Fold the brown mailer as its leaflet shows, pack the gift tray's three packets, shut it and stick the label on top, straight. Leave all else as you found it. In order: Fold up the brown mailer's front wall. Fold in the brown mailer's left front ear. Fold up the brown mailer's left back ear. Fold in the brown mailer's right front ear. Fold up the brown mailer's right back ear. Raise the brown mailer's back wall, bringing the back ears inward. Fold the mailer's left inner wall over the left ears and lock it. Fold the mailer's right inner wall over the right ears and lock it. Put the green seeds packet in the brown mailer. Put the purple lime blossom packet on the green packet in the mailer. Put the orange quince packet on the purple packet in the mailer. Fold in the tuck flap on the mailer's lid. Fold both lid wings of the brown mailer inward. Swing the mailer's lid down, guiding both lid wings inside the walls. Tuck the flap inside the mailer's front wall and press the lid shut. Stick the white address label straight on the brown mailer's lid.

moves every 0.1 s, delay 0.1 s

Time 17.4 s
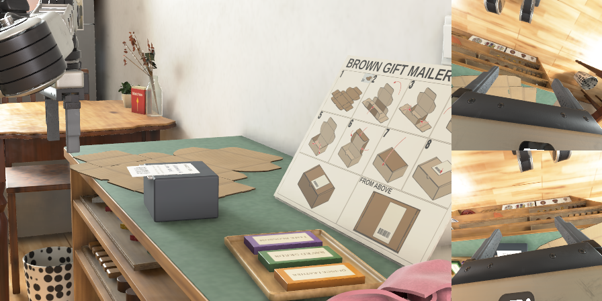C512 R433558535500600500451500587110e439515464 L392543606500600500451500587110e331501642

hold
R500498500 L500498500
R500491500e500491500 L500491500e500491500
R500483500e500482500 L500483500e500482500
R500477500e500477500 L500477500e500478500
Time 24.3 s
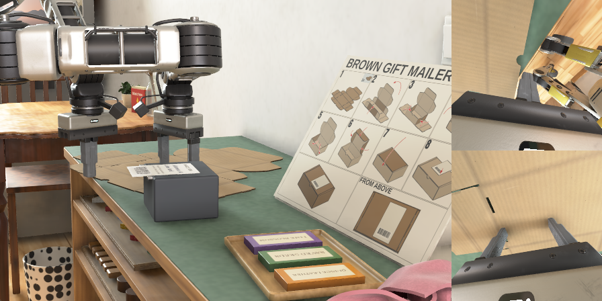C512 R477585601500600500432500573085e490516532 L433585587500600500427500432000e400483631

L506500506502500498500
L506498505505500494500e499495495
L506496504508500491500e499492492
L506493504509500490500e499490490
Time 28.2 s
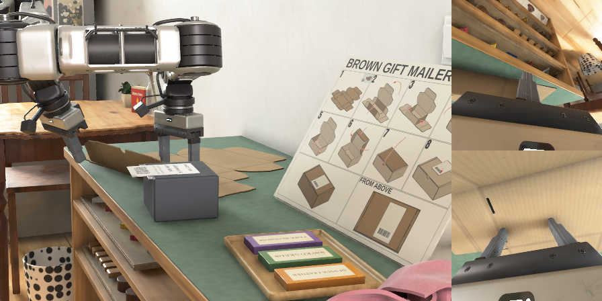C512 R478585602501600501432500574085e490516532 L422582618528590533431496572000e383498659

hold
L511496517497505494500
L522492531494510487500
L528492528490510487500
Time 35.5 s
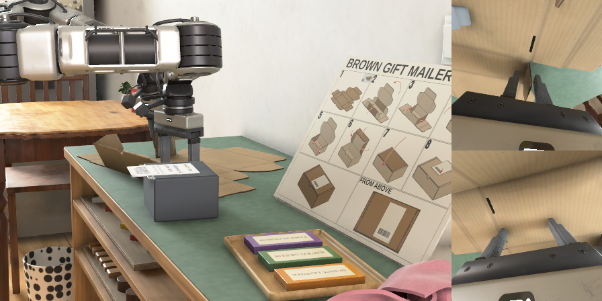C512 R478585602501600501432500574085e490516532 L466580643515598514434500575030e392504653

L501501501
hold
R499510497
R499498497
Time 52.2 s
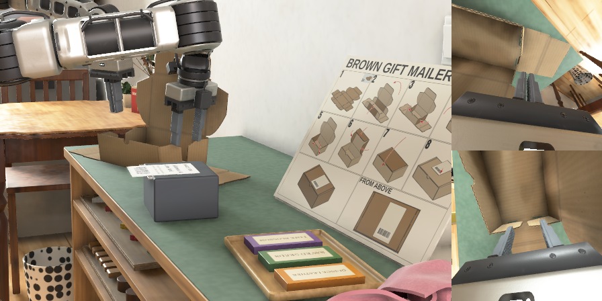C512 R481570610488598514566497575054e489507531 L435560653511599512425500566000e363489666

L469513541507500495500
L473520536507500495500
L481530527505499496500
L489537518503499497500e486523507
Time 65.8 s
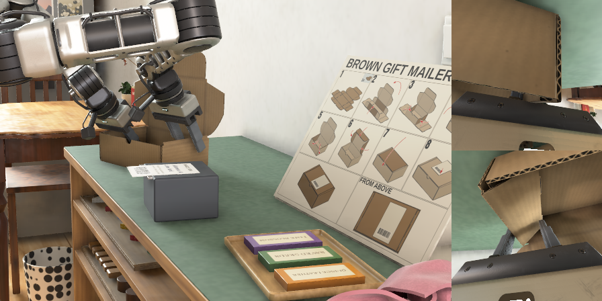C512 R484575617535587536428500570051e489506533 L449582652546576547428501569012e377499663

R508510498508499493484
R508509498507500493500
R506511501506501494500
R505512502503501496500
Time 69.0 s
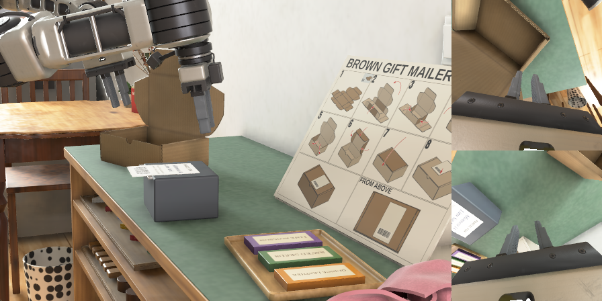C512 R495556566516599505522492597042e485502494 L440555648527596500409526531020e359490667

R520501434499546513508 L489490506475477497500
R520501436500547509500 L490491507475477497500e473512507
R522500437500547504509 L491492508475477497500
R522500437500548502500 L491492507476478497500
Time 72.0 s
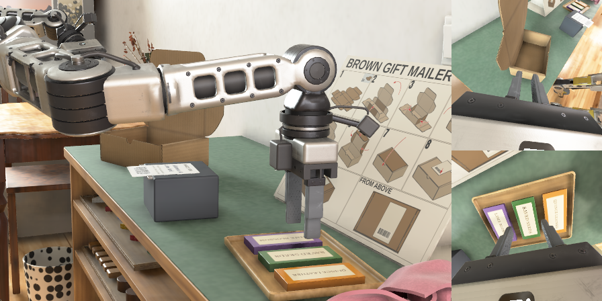C512 R529573471500600500526500404058e458527458 L431543656564562454437507422020e324507673

R499519499
R498524499500501501500
R499521499
R500513499
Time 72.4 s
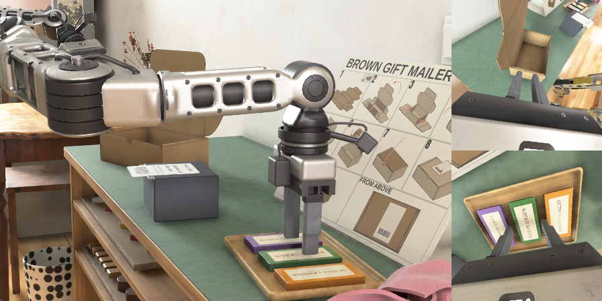C512 R528580471500600500526500403058e457527458 L431543656564562454437507422020e324507673

R500505499500500499487
hold
R499500500500500500500
hold
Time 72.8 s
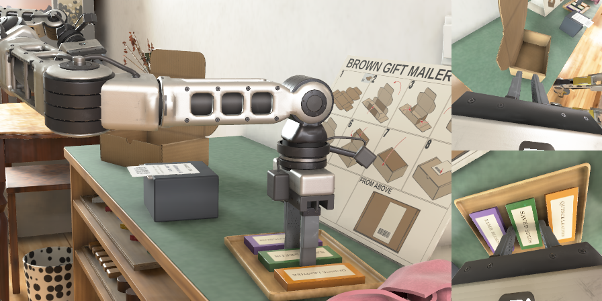C512 R528583471500600500526500403049e457527458 L431543656564562454437507422020e324507673

R500498500
R500478500e501503501
R500453502
R495444515
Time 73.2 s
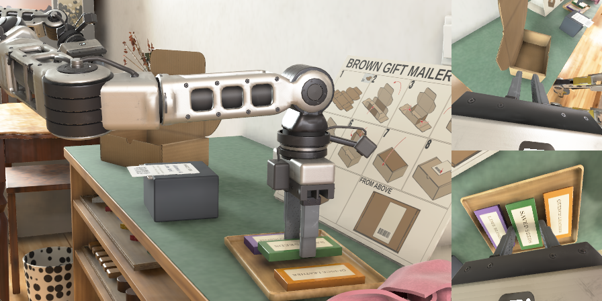C512 R528577471500600500525500403049e457528458 L431544656564562454437507422020e324507673

R488450532
R482466548499491501500
R478481559500480501500e507498505
R475490565500474501500
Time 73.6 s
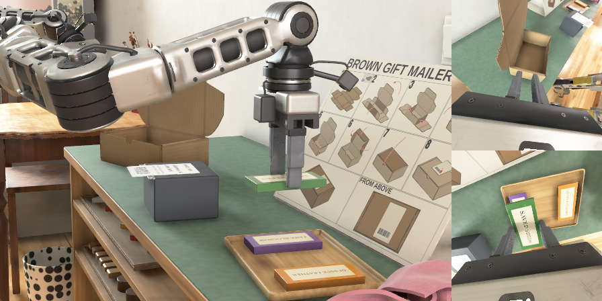C512 R523559486500600499534499406049e459525459 L431543656564562454437507422020e324507673

R475494567501472500500
R474496568501472501500
R474497569501472501500
R474499569501471501500
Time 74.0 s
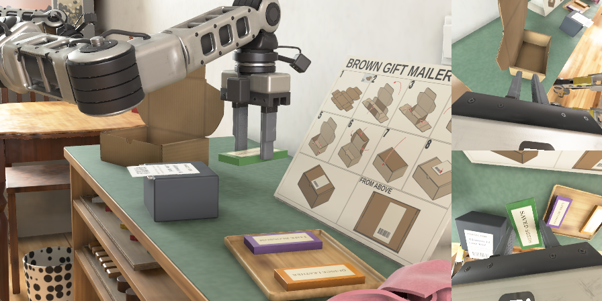C512 R512556515500600499569499428049e465521463 L431543656564562454437507422020e324507673

R474500569501471500500
R475500569501471500500
R475500568500471501500e527471543
R475501567500471501500e524469548
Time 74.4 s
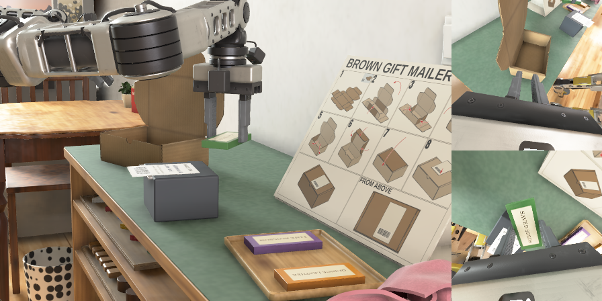C512 R502556545500600499593499463049e476511475 L431544656564562454437507422020e324507673

R475500566501471500500
R475501564501471501500
R476502562501471501500 L500500500
R476503560501471500500
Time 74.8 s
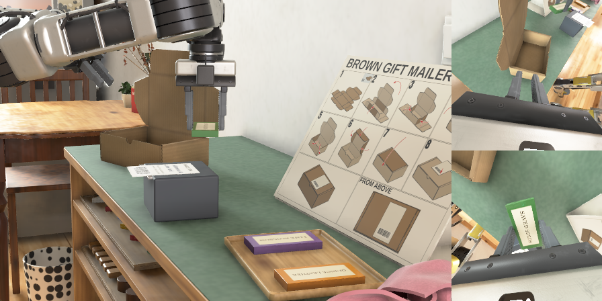C512 R492556573500600499600500506049e486500498 L431543656564562454437507422020e324507673

R475505559501471500500
R474506556501471501500e499495556
R474507552501471501500e495497553
R474508548501472500500
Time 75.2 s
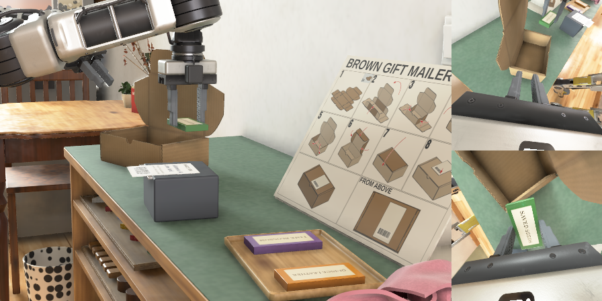C512 R481558597500600499588501547049e488497523 L431544656564562454437507422020e324507673

R473508544501474500500
R472508539501483500500
R471507534
R473507529
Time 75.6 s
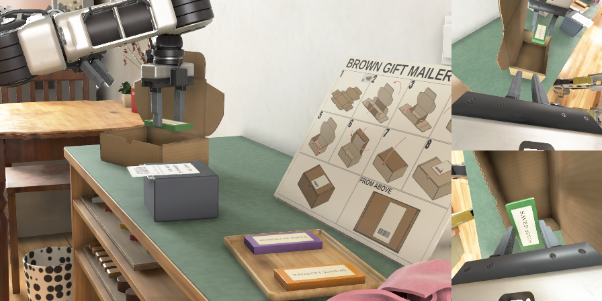C512 R470561616500600500570500572049e484498543 L431543656564562454437507422020e324507673

R476506526500500500500
R483504518
R491502508
R498501502
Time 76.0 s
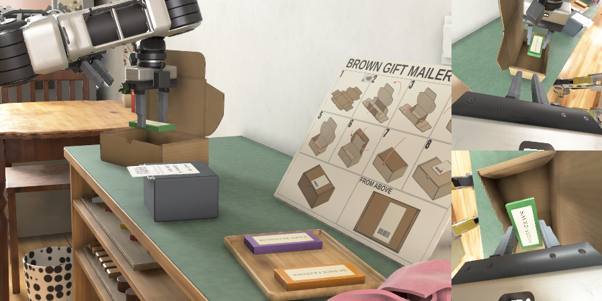C512 R461563625500600499570500572049e479500556 L431543656564562454437507422020e324507673

R500500501
hold
hold
R500514500
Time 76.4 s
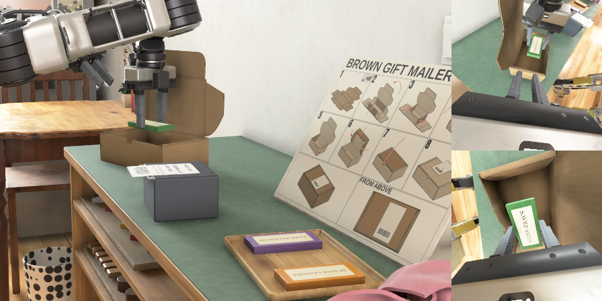C512 R461564625500600500570500572049e479500556 L431543656564562454437507422020e324507673

R500529500
R500535500e501514504
R500533500e500513505
R500529500501499500500
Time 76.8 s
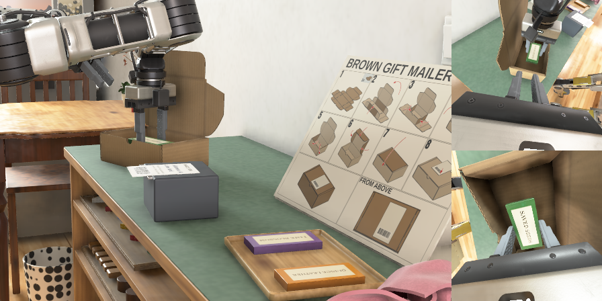C512 R461575626500600500570500572049e479504557 L431543656564562454437507422020e324507673

R500524500
R500514500
R500504501500500500511
R500500500
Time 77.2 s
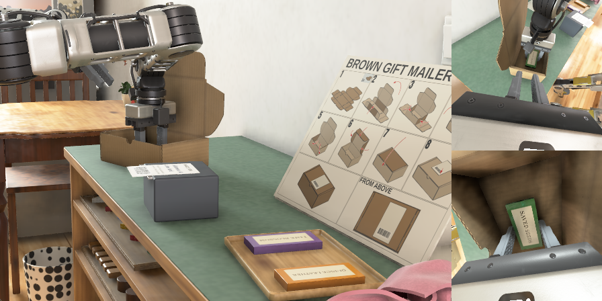C512 R461584626500600500569500572051e479509558 L431543656564562454437507422020e324507673

hold
hold
R500496500
R500473499
R501449496
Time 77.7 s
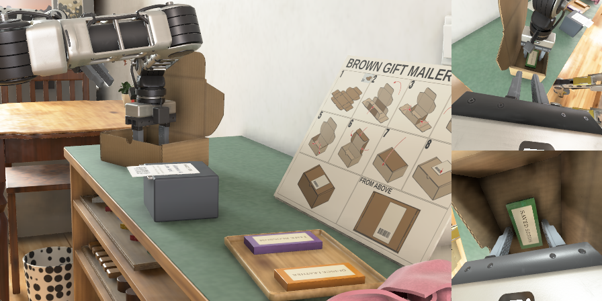C512 R460582625500600500569500572060e479509558 L431543656564562454437507422020e324507673

R509443484
R519452470
R529469456
R536485447e517492443
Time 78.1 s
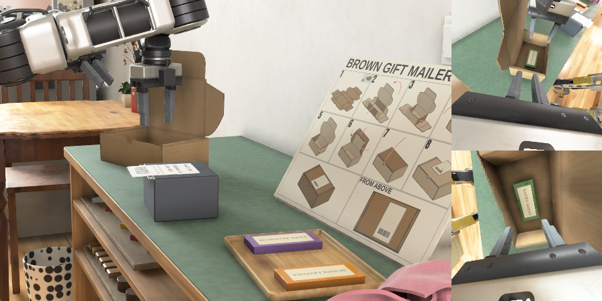C512 R466560616500600501569499572060e482498549 L431543656564562454437507422020e324507673

R540493442499502500500e514497438
R540496440499505500500e510503437
R538497438499517500500e505507435
R536498437499530500500e498507435
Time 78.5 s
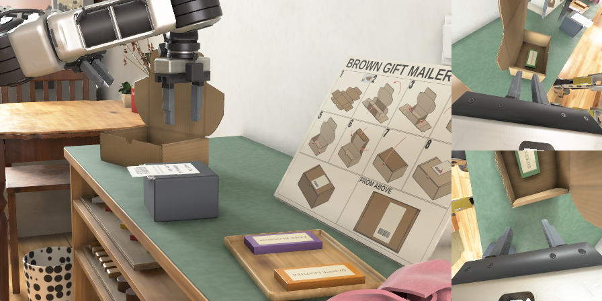C512 R482556591500600501573500568060e488497522 L431543656564562454437507422020e324507673

R532499435499536500500
R529500433499536500500
R527501433499536500500
R525502434499537500500
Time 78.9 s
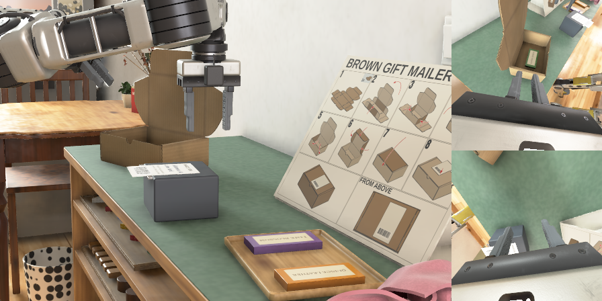C512 R496555562500600501597500522060e485502494 L431543656564562454437507422020e324507673

R524501435499537500500
R524501436499537500500
R524501438499537500500
R523502440499537500500
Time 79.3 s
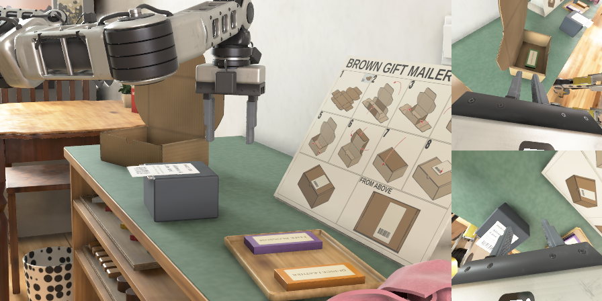C512 R505556535500600501595500468060e475513473 L431543656564562454437507422020e324507673

R522506443499537500500
R521511445499536500500
R520516450499536500500e483516487
R518520455499536500500
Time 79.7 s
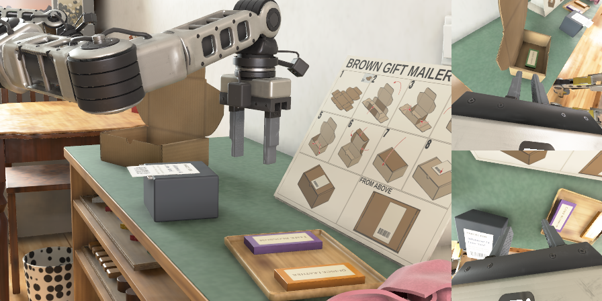C512 R514559510500600501565501424060e465521463 L431543656564562454437507422020e324507673

R517523461499532500500
R515525464499526500500
R513523468499515500500
R511520473
